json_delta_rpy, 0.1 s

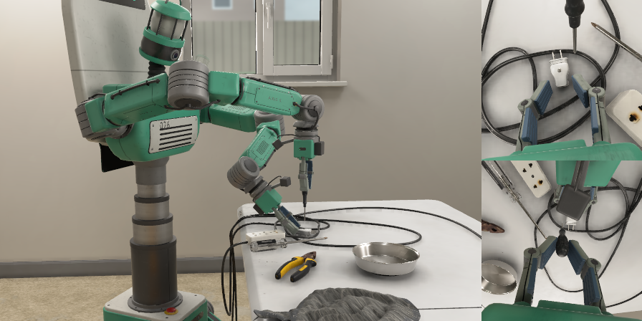R 597 -116 887, 0 0 -100, -2 100 0, 16. L 559 -97 759, 68 14 -72, 20 -98 0, 32. Base. Camera 1001 -1444 1168, -41 90 -15, 91 41 -1

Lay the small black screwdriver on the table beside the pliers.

{"right": {"position": {"x": 2.7, "y": -8.2, "z": 0.3}, "rotation": {"roll": -0.2, "pitch": 0.0, "yaw": -9.6}, "grip": 0.07}, "left": {"position": {"x": -1.9, "y": -0.6, "z": 2.8}}}
